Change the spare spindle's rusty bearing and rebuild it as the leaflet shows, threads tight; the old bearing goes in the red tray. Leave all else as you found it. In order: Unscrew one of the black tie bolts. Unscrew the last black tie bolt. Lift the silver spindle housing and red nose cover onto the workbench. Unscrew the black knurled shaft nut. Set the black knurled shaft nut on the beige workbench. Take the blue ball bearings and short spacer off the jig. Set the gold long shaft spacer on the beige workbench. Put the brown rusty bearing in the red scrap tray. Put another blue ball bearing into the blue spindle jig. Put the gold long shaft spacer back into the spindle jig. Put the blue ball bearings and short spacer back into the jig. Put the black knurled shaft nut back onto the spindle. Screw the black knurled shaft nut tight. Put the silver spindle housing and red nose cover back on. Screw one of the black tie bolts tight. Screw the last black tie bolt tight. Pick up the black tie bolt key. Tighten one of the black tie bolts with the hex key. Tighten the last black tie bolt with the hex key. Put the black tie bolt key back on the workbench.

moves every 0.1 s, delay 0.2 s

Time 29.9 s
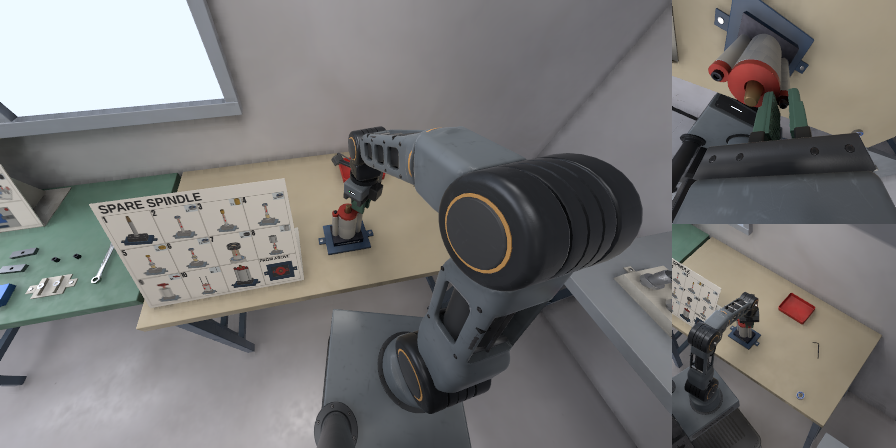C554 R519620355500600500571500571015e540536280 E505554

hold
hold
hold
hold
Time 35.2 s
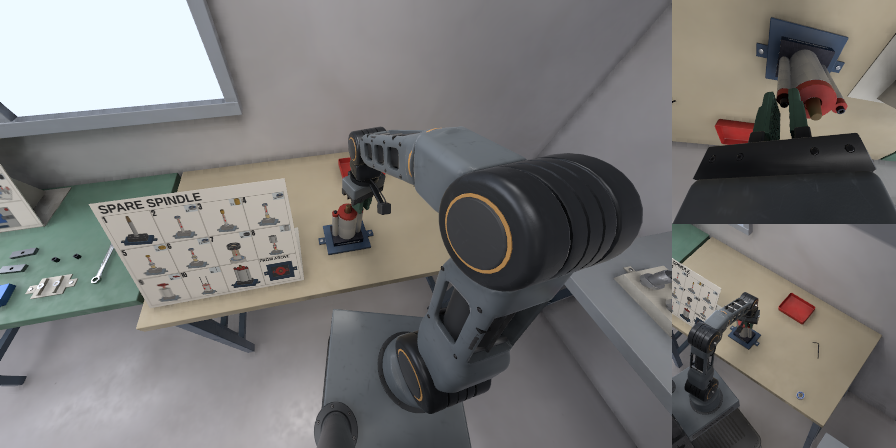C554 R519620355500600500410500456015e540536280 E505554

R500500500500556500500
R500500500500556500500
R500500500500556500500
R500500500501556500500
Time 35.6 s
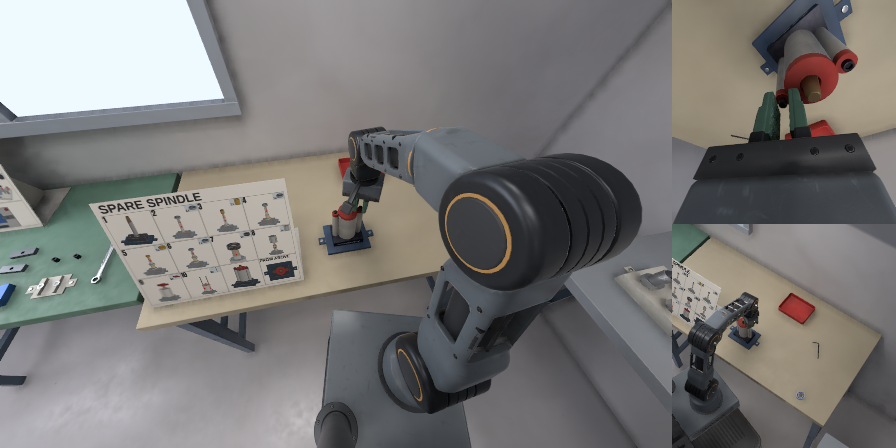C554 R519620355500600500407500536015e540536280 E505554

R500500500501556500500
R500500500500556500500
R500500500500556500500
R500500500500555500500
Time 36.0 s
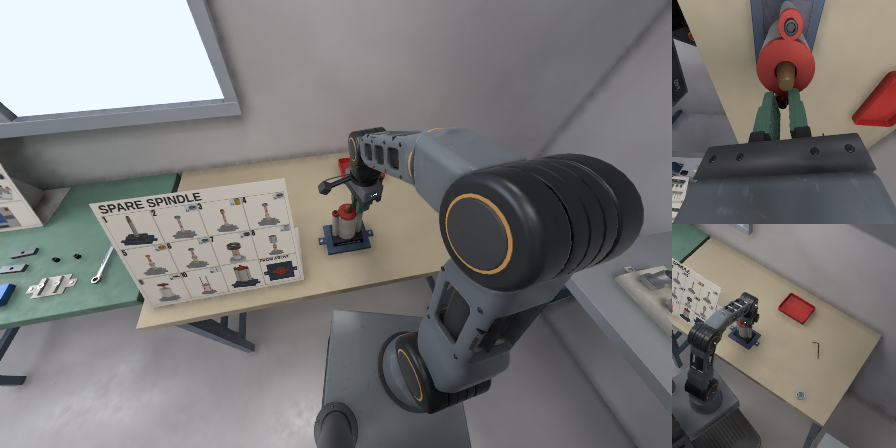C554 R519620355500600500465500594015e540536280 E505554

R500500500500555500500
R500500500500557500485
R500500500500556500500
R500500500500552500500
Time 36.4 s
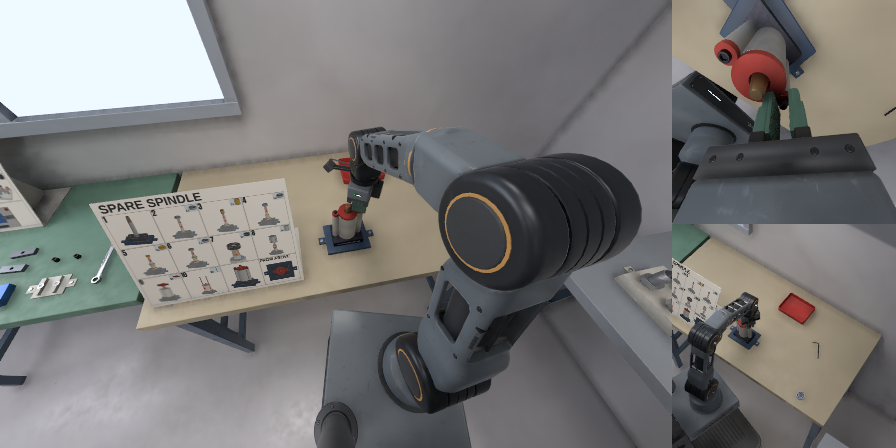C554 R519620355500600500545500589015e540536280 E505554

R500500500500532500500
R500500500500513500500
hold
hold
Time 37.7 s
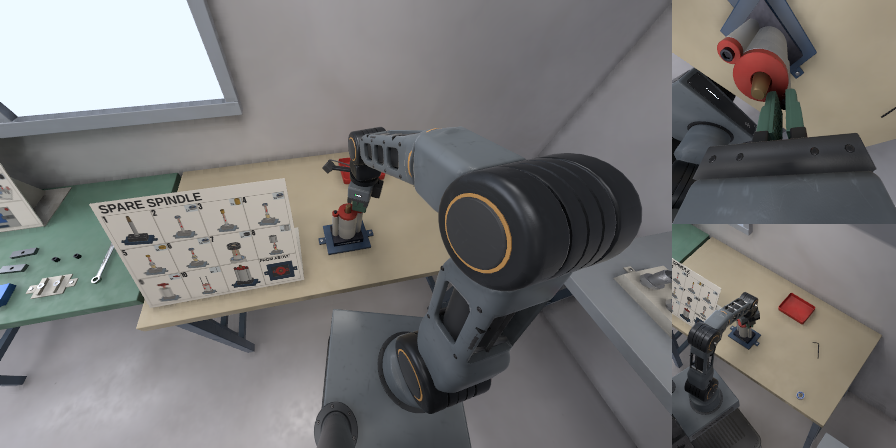C554 R519620354500600500522500597009e540536280 E505554

R501500502500444500500
R501500502500445500500
R501500502500443500500
R500500502500443500500
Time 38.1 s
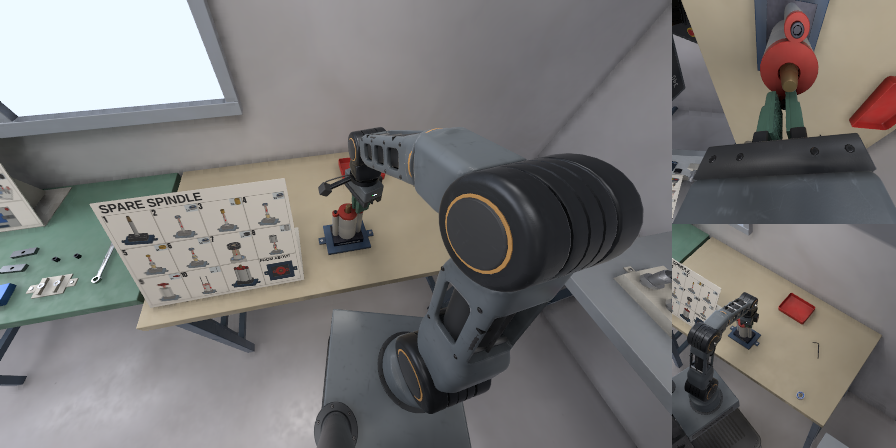C554 R519620354500600500443500582009e540536280 E505554

R500500503500444500500
R500500503500444501500
R500500503501443501500
R500499503501443500500
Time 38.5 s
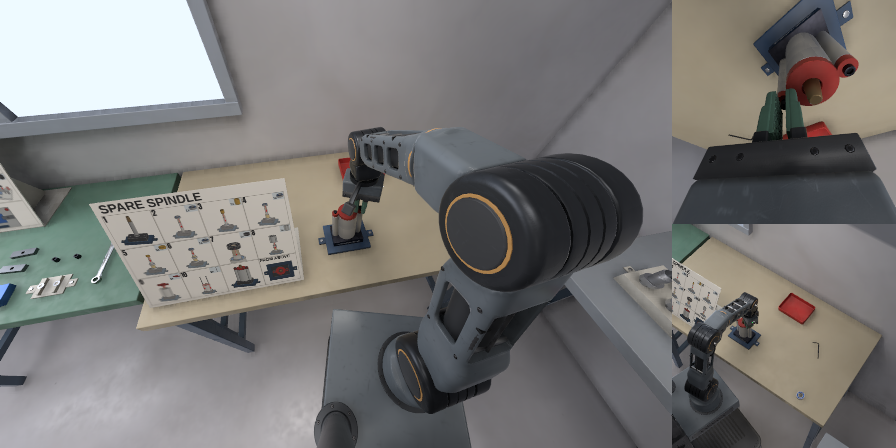C554 R519620354500600499401500513009e540536280 E505554

R499499503501444500500
R499499503501444500500
R499499503500444501500
R499499502500444501500
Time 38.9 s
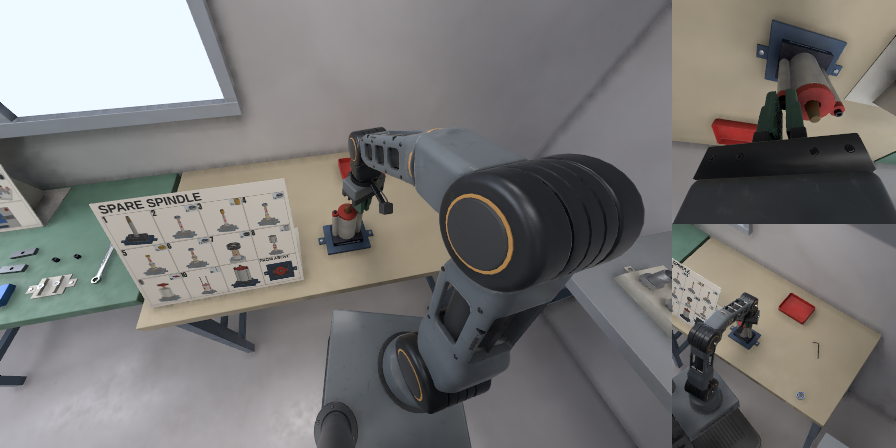C554 R519620354500600500424500435009e540536280 E505554

R499499502501444501500
R499499502501444500500
R499499501500443500500
R499499501500443500500
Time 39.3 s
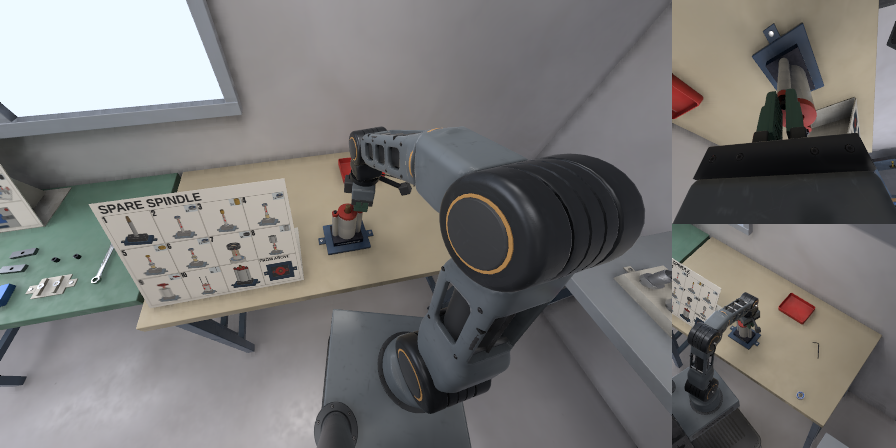C554 R519620354500600500497500400009e540536280 E505554

R499499501500444501500
R499499501500444501500
R499500501500443500500
R499500500500444500500
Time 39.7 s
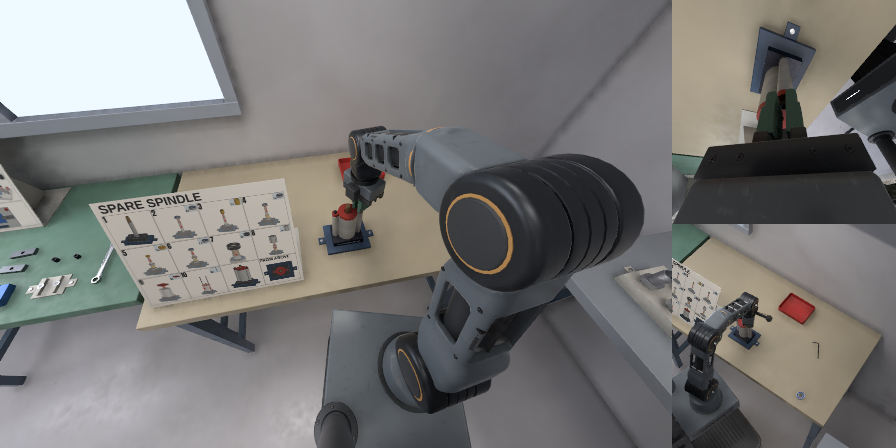C554 R519619354500600500565500424009e540536280 E505554

R499500500500448501500
R500499500500466501500
hold
R500500500
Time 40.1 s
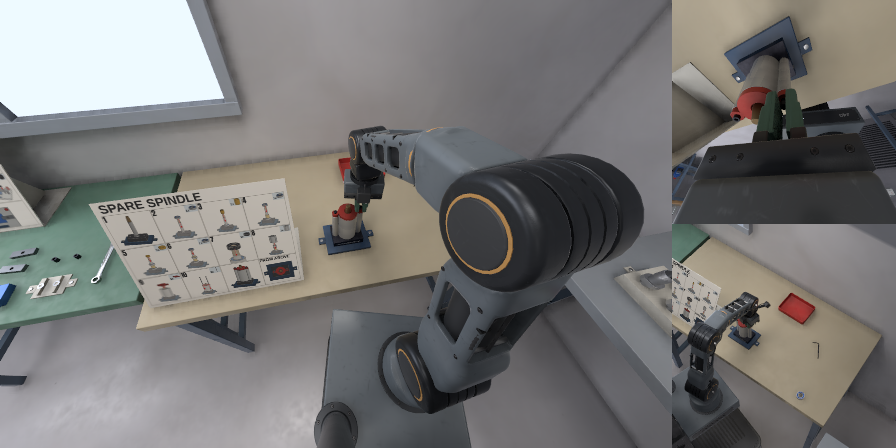C554 R519619355500600500600500501009e540536280 E505554

hold
hold
R500501500
R500502500500500500510
R500501500500500500506
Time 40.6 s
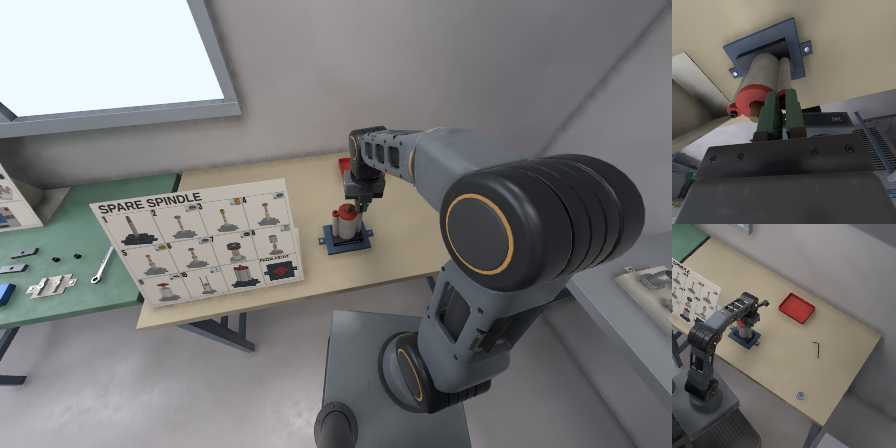C554 R519619355500600500600500506009e540536280 E505554

hold
R500500500
hold
hold
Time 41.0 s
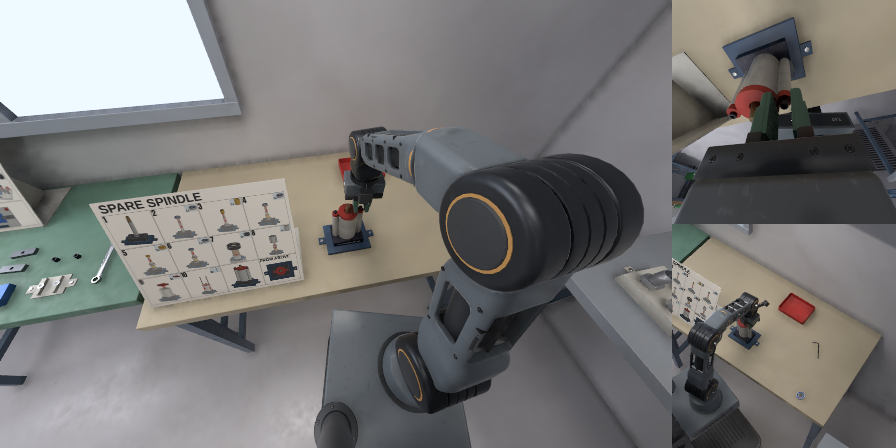C554 R519620355500600500600500506016e540536280 E505554

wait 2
R500495500500507500500
R500490500500516500500
R500488500500527500500
R499489500500538500500
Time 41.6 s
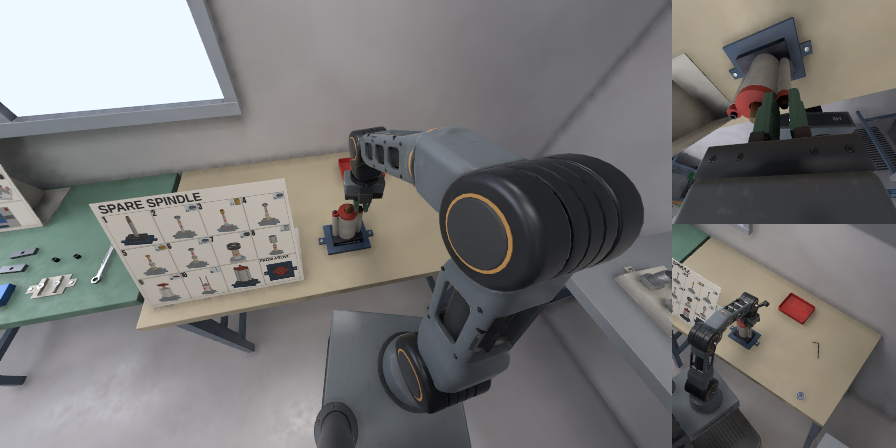C554 R519619355500600500600500502015e540536280 E505554

R496490499500547500500
R492492498500553499500
R487495498500555500500
R483498497500557500500
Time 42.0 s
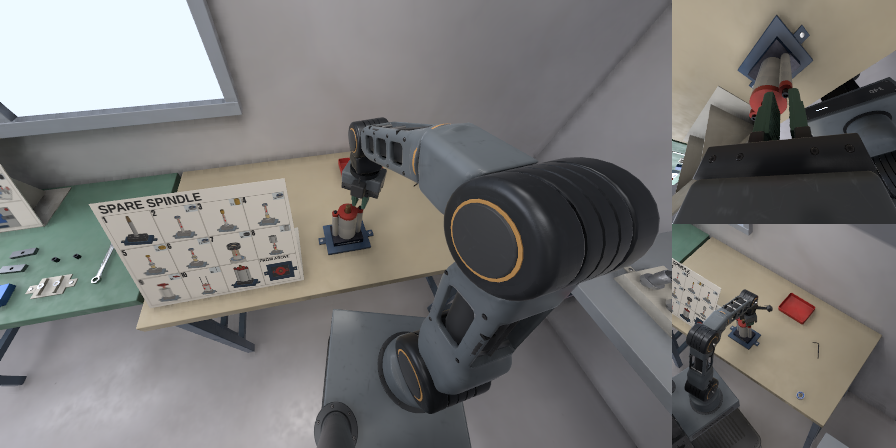C554 R518614354500600500587500450015e540535278 E505554

R482500496500556500500
R481500496500556500500
R481500497500557500500
R482501497500556500500
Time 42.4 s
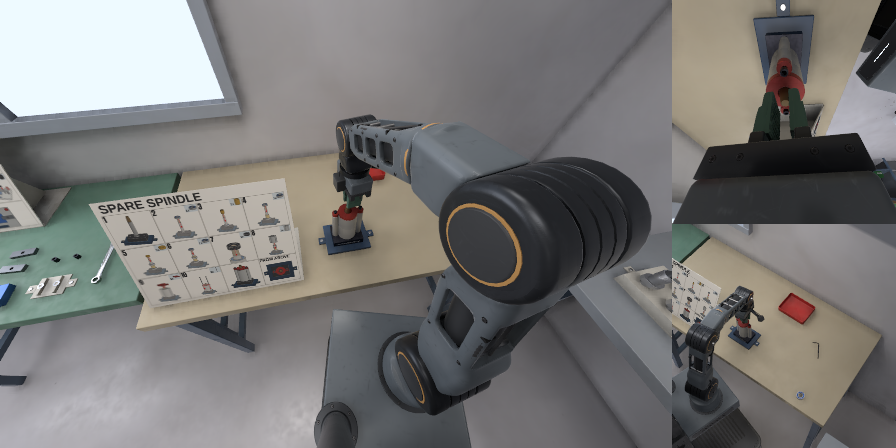C554 R512613353500600500522500403015e539535278 E505554

R484502497500556500500
R486504497500557501500
R491508498500557501500
R496511499500555500500
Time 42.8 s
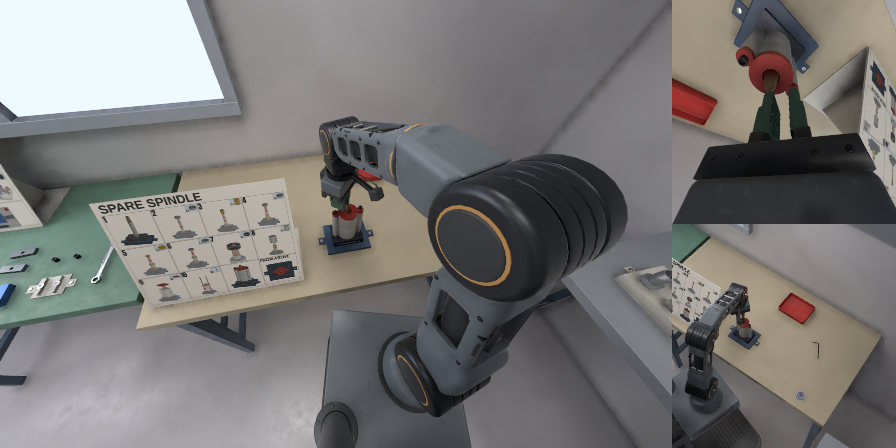C554 R505613352501600500451500413015e537536279 E505554

R499511500500551500500
R500511500500547500500
R500509500500539500500
R500507500500528500485
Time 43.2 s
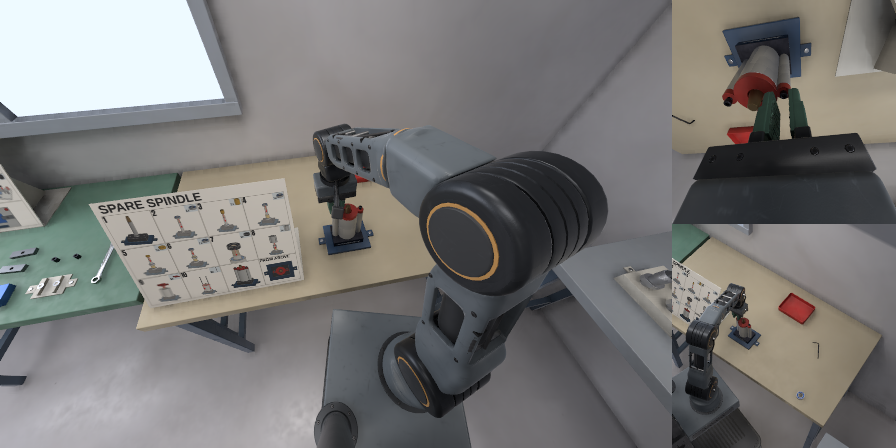C554 R501617351500600500401500485015e535536280 E505554

R500504500500515500500
hold
hold
hold
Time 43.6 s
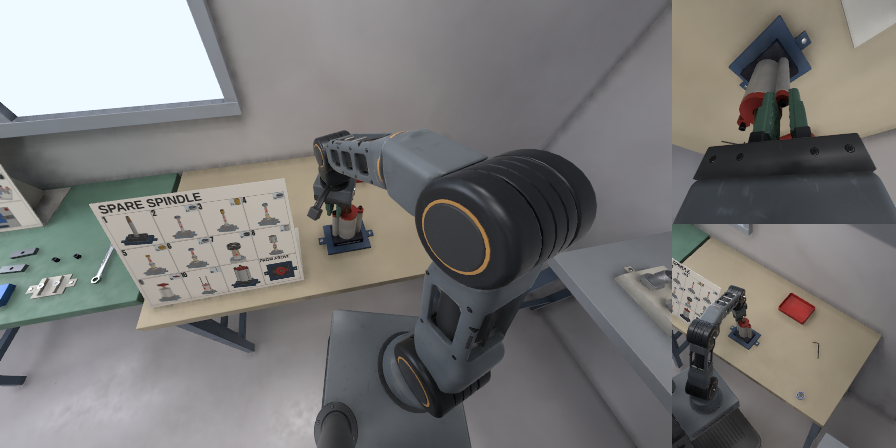C554 R501620351500600500404500528015e535537282 E505554

hold
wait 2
R500499500500478501500
R500499500500455501500
R500499500500445500500
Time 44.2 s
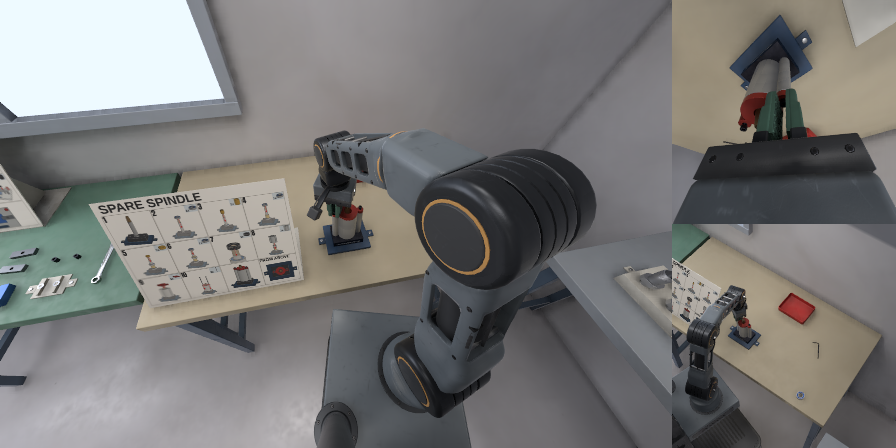C554 R501621351500600500404501529009e535537282 E505554

R501499500500446500500
R501499500500445500500
R501499500500445500500
R501499500500446500500
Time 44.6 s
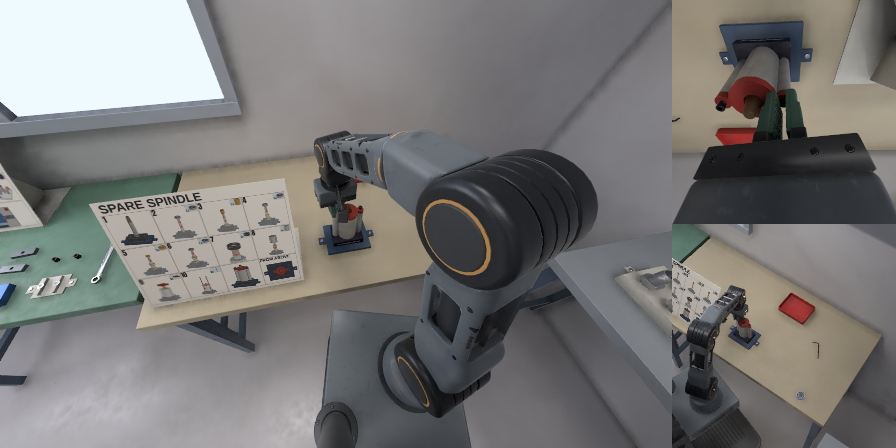C554 R501620351500600500409500458009e535537281 E505554

R501499500500445500500
R502499501500445500500
R502499501500445500500
R502499501500445500500
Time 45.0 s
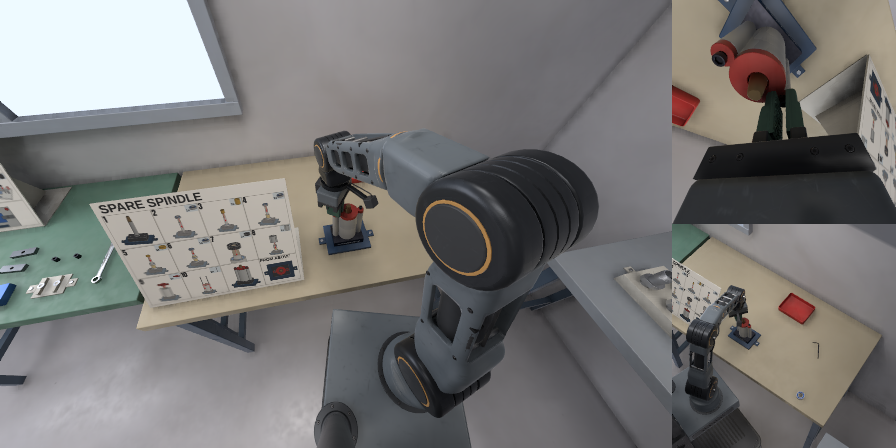C554 R501620351500600500469500405009e535537281 E505554

R502499501500445500500
R502499502500445500500
R502499502501445500500
R502499502501446500500
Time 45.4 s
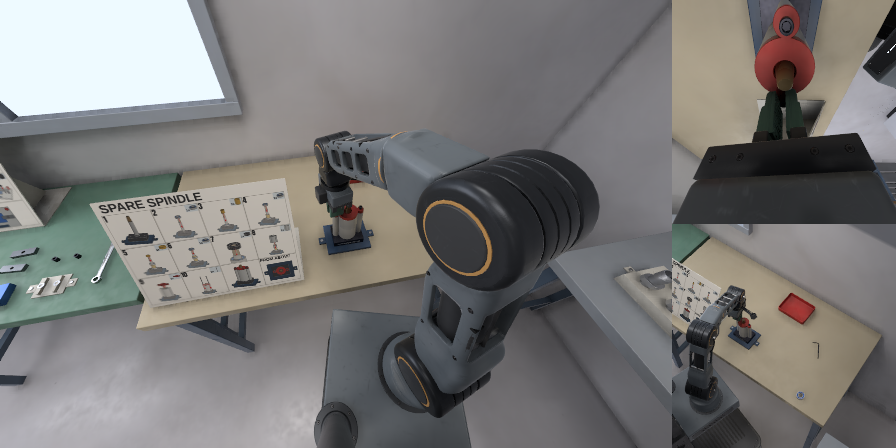C554 R501620351500600499548500412009e535537281 E505554

R501499502501445500510
R501499503501446500506
R501499503501453500500
R501499503501490500500
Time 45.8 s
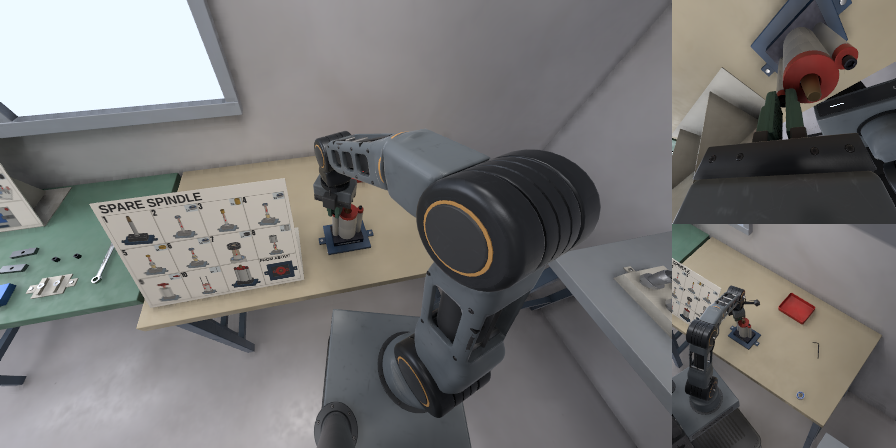C554 R501620351500600499597500475009e535537281 E505554

R500500500500529500500
R500500499500548500500
R500500500500552500500
R500500501500552500500
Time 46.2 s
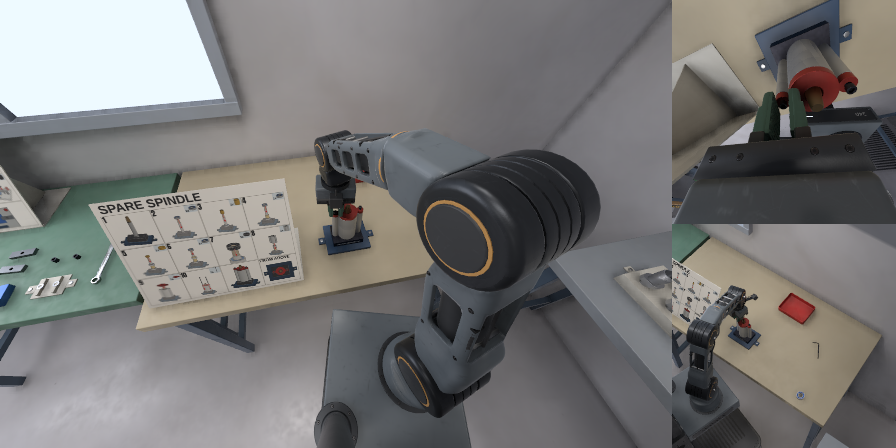C554 R501620351500600500600500493015e535537281 E505554

R500500500500553500500
R500500500500552500500
R500500500500552500500
R500500500500553500500
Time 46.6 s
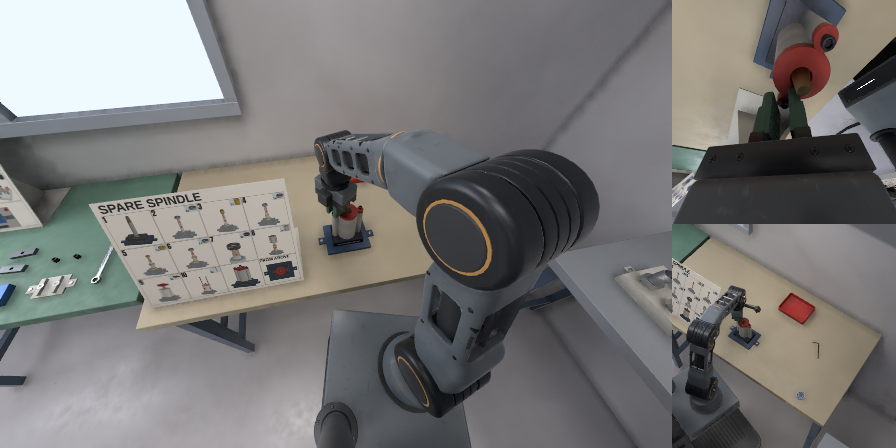C554 R501620351500600500566500425015e535537281 E505554

R500500500500552500500
R500500500500552500500
R500500500500552500500
R500500500500552500500
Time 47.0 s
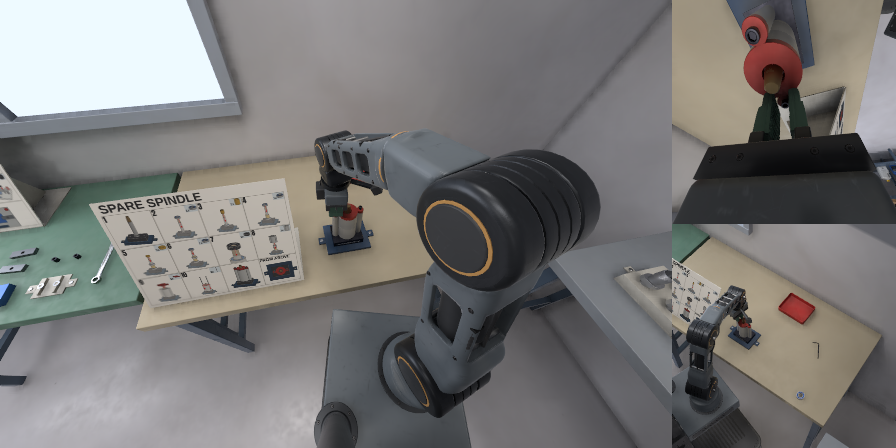C554 R501620351500600500495500400015e535537281 E505554

R500500500500552500500
R500500500500553500500
R500500500500552500500
R500500500500551500500
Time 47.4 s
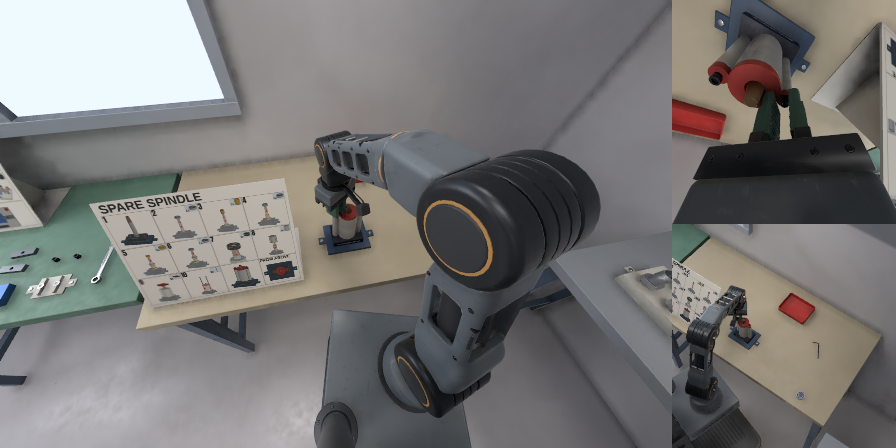C554 R501620351500600500427500432015e535537281 E505554

R500500500500552500500
R500500500500552500500
R501500500500552500485
R501500500500552500500
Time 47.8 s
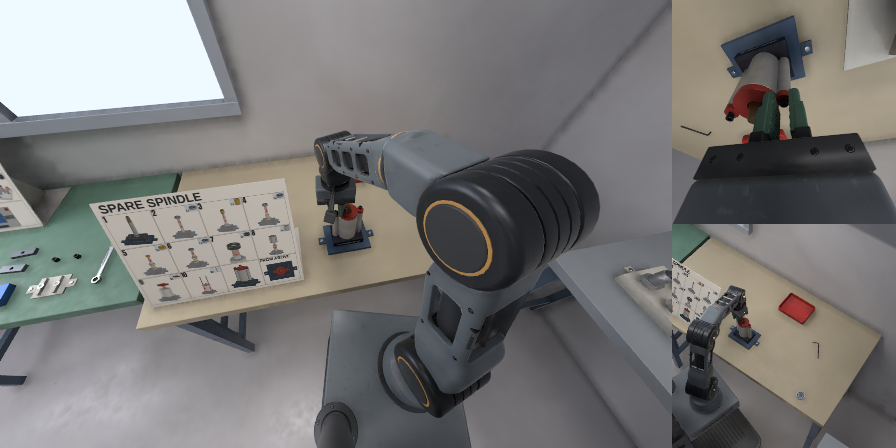C554 R501620351500600500400500493015e535537281 E505554

R500500500500548500500
R500499500500531500500
R500499500500512500500
hold
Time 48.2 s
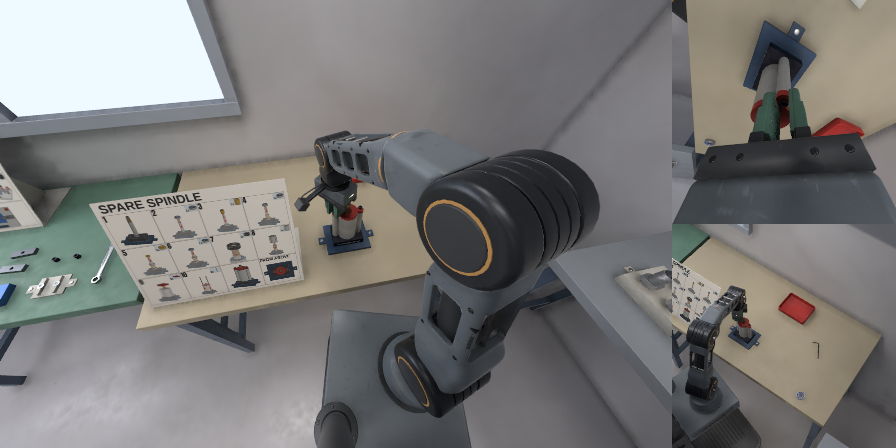C554 R502620351500600500429500570015e535537281 E505554

hold
hold
hold
R500499500500478500500
R500499500500457500500
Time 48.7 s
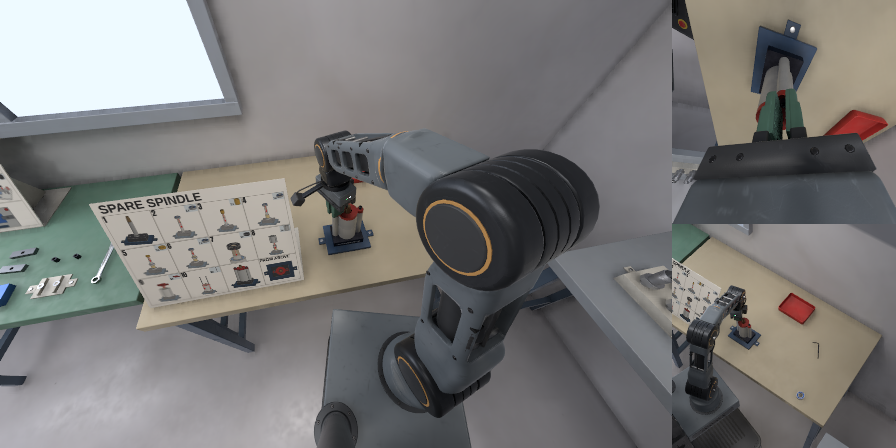C554 R502620351500600500437500578009e535537281 E505554

R500499500500449500500
R500499500500448500500
R500499500500448500500
R500499500500448500500
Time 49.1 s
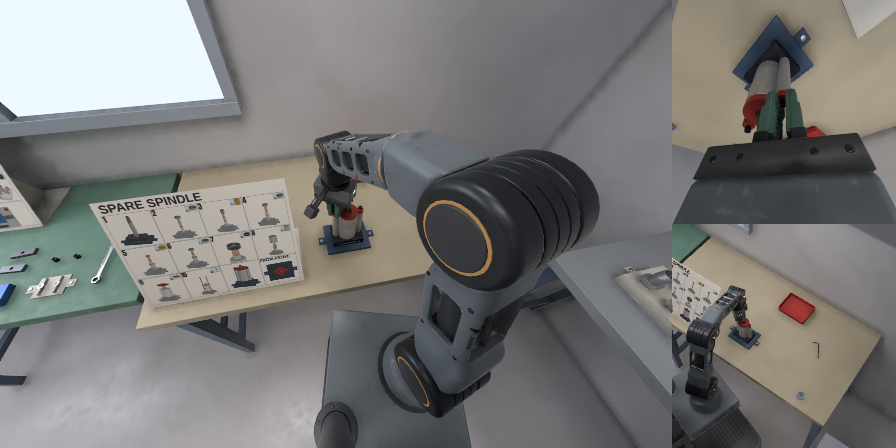C554 R501620351500600500404500528009e535537281 E505554

R501499500500448500500
R501499500499449500500
R501499500499448500500
R501499500500448500500
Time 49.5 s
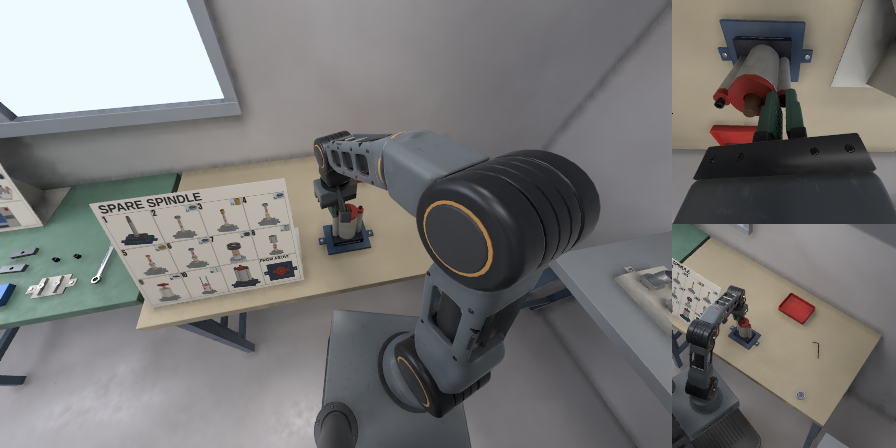C554 R501620351500600500412500453009e535537281 E505554

R501499500500449500500
R502499501500447500500
R502499501500448500500
R502499501500448500500
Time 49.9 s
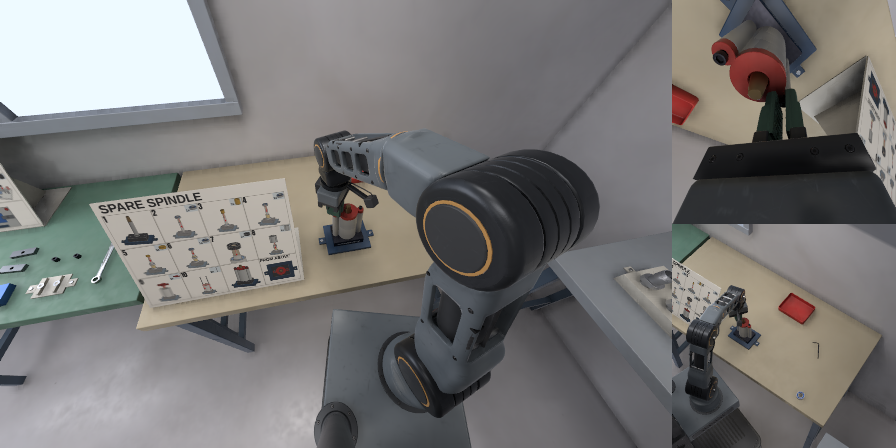C554 R501620351500600500469500405009e535537281 E505554

R502499501500448500500
R502499501500448500500
R502499502501448500500
R502499502501447500500
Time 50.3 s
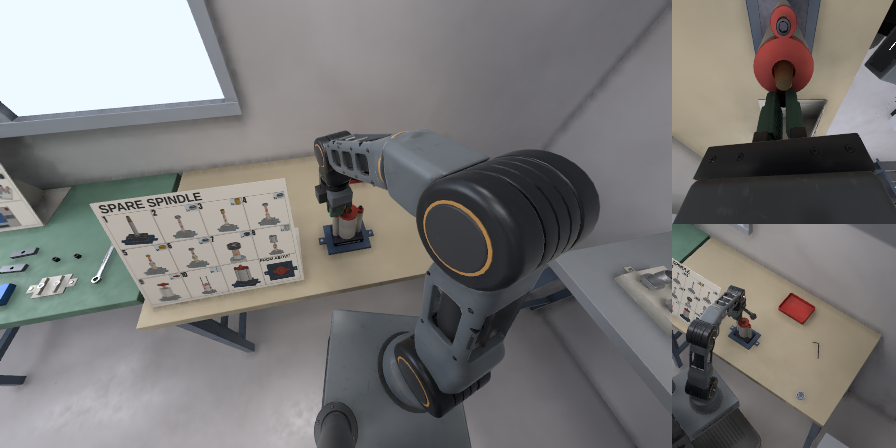C554 R501620351500600500536500407009e535537281 E505554

R501499502501448500500
R501499502501448500510
R501499502500448500506
R501499503500455500500
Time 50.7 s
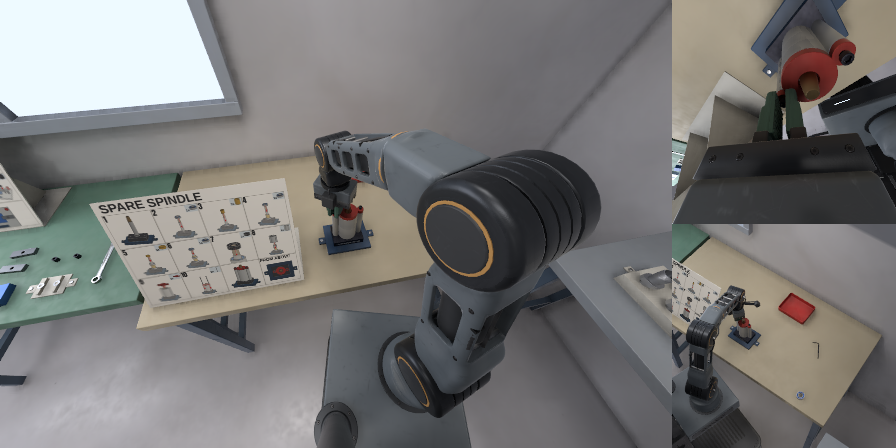C554 R501620351500600500595500468009e535537281 E505554

R501499503501491500500
R501500502501530500500
R500501499500548500500
R500500499500552500500
